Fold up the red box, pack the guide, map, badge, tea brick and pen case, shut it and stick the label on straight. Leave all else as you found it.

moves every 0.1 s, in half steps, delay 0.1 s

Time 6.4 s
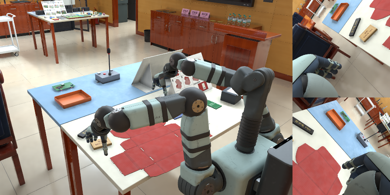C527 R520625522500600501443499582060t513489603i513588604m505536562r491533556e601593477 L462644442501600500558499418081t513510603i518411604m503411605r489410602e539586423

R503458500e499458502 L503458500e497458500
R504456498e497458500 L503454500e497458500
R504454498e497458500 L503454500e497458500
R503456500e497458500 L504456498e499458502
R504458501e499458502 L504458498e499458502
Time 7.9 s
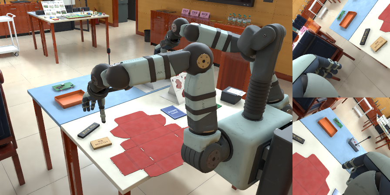C527 R520590522500600501443499582060t513489603i513588604m505536562r491533556e601560477 L462609442501600500558499418081t513510603i518411604m503411605r489410602e539552423

R504454498e497458500 L504454498e497458500
R504456498e496458502 L503456500e497458500
R503456500e496458502 L503456500e497456500
R504456501e499458502 L503456500e497456500
R504454501e497458500 L503454500e497456500
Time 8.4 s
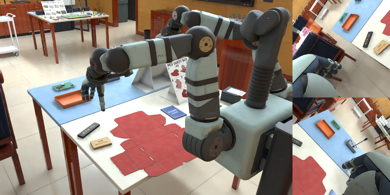C527 R520579522500600501443499582060t513489603i513588604m505536562r491533556e601548477 L462598442501600500558499418081t513510603i518411604m503411605r489410602e539541423

R506454499e497458500 L506454499e497456500
R504458498e497458500 L506456499e499458502
R503464500e500458503 L503462500e498458503
R503472500e501460506 L503470500e494462505
R503478500e499470504 L503478500e495472504
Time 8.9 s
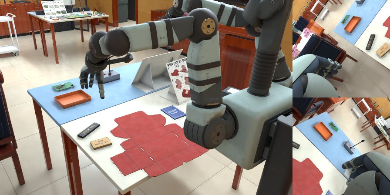C527 R520568522500600501443499582060t513489603i513588604m505536562r491533556e601537477 L462587442500600500558499418081t513510603i518411604m503411605r489410602e539530424

R504486498e499484502 L504484501e496484502
R506492499
hold
hold
hold
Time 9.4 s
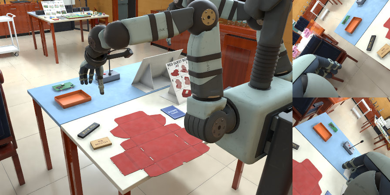C527 R520565522500600501443499582060t513489603i513588604m505536562r491533556e601532478 L462584442501600500558499418081t513510603i518411604m503411605r489410602e539525424

hold
R514538518500494503500t500503501i500497501 L513526527502506501500t500499500i500501500r500502500e489508539
R526578533504488505500t500506501i500494501 L522556555506512502500t500494502i500503501m500502500e481520575
R533598543504484505500t500508500i500491496 L527570573506514502500t500499500i500501500m500501500r500501500e483524576
R535598544503484507500t500510496i500490492 L527568576506514502500m500501500e488522555
R532596538503484507500t500511490i500492489 L526568567506514502500e489518543
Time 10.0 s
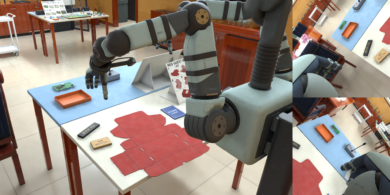C527 R524578527498600503437496578051t513495604i513581606m505536562r491533556e610530487 L465593451500600502552502415081t513507604i518413605m503412605r490412602e536529436

R531596532504486505500t500511487i500493488 L525570562508514503500e487518540
R530596534504486505500t500507491i500497494 L525570562508514503500e484518533
R530596536505486506500t500503495i500497496 L525570565506514502500
R531598542504486508500t500502499i500498499 L524568569506514502500
R533598543503484507500t500508500i501491498m500500498r500501498 L526568570506514502500
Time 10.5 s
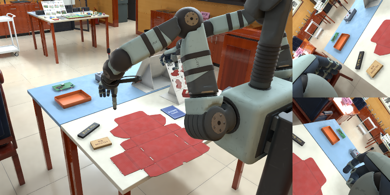C527 R531604538493600506428491569032t513509592i513570592m505536562r491533556e618533503 L471612469499600508541508409081t513509603i518412604m503412605r489411602e533533445

R533596540504484505500t500501500i500499500m500501500r500501500 L524568569506514502500
R533596540504486505500t500500499i500501500m500500501 L526570567506514502500
R532596538504486505500m500500501r500500501 L525570565508514503500
R532596538504486505500 L525568565508514503500
R531596539505484506500 L524568566506514502500
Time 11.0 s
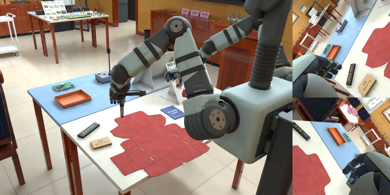C527 R539629549487599507420485558029t513511591i513568592m505537562r491534555e621543520 L477631487498599513528513405081t513509603i518412604m503412605r489411602e527542456

R531598539504484508500 L524570566506514502500e481556548
R531598542503486507500 L524572566506514502500e474552536
R531596542504486505500 L526570567508514503500e470548525
R531596539505486506500 L522568565508514503500
R530596536505484506500 L524568563506514502500
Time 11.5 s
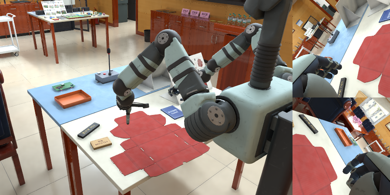C527 R546655560481598508413480546030t513510591i513568592m505537562r491534555e625561536 L483649505499598519515519403081t513509603i518412604m503412605r489411602e521555466

R531596539504484505500 L524570563506514502500
R529590538504486505500 L524570566506514502500
R518556523502492504500 L524568566506514502500
L521564560506512502500
L514540535506508502500
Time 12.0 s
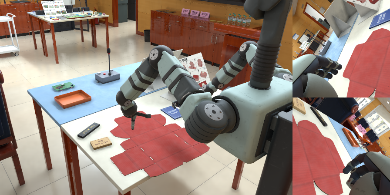C527 R553678570476597509410475534030t513510591i513568592m505537562r491534555e627582544 L489668523500597524502524403081t513509603i518412604m503412605r489411602e518571474

R500496493
hold
hold
hold
hold
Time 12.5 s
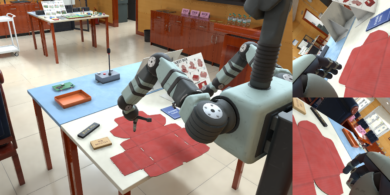C527 R553678569476597509410474534030t513510591i513568592m505537562r491534555e627582544 L491673528500596526499526404081t513509603i518412604m503412605r489411602e517577476

hold
R500496497 L499498494
hold
R500498497
hold
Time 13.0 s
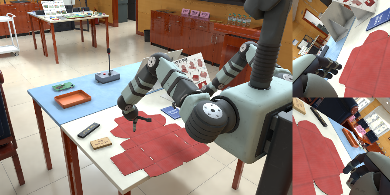C527 R553678569476597509410474534030t513510591i513568592m505537562r491534555e627582544 L491673528500597526499526403081t513509603i518412604m503412605r489411602e517576476

hold
hold
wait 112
R506518519500514500500 L472520497500486500500
R511538540500528500500 L444540497500472500500
R514550549500534500500 L428552498500466500500
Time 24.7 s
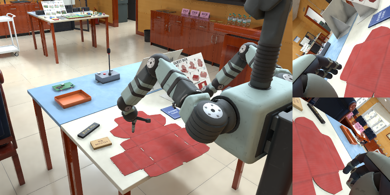C527 R554680572476597510412474540030t513510591i513568592m505537562r491534555e627583545 L487676528498597526505526404081t513509603i518412604m503412605r489411602e516577476

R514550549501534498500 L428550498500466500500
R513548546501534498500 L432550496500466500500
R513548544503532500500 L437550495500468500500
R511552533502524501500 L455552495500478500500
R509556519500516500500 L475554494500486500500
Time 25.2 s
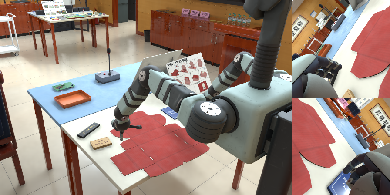C527 R557693585481597517427474564030t513510591i513568592m505537562r491534555e623595546 L469689528492597524533526409081t513509603i518412604m503412605r489411602e509588474

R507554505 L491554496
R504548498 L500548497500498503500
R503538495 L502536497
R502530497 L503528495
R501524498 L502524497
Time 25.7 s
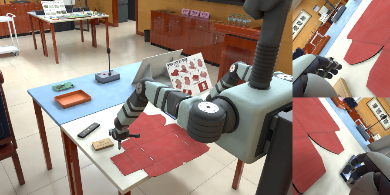C527 R558706587481597517430474567030t513510591i513568592m505537562r491534555e620607544 L467702527490597524536526410081t513509603i518412604m503412605r489411602e506600473

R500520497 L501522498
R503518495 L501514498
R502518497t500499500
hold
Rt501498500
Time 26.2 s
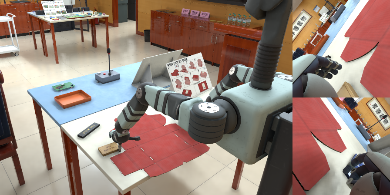C527 R558708586481597518431474567028t512512590i513568592m505537562r491534555e618610544 L468705527490596524536526411081t513509603i518412604m503412605r489411602e506605473

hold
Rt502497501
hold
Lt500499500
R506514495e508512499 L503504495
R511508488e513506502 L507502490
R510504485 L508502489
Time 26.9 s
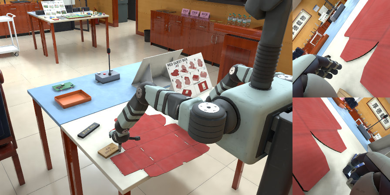C527 R558708586482597517430475567029t512511591i513568592m505537562r491534555e619610544 L468705527490597524536526410081t513509603i518412604m503412605r489411602e506604473

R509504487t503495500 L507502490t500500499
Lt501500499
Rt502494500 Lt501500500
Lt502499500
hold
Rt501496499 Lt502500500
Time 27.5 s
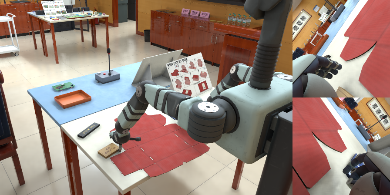C527 R559708585481597518430474567030t514510591i513568592m505537562r491534555e620609544 L468705526490597524536526410081t512505603i518412604m503412605r489411602e506603473

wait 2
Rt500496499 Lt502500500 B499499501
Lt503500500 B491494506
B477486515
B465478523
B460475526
